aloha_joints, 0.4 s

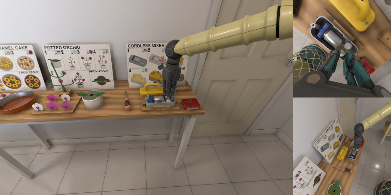R joints 131 20 49 99 -52 -65 19, 733 -19 106, 1 1 -100, 60 -80 -1, 18. Torso joints 503. Camera 135 13 515, 78 12 -61, 16 -99 0
[2.295, 0.357, 0.861, 1.733, -0.907, -1.132, 0.330, 0.16, 0.503]

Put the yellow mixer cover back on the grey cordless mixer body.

[2.153, 0.268, 1.017, 1.486, -0.957, -1.286, -0.280, 0.16, 0.503]
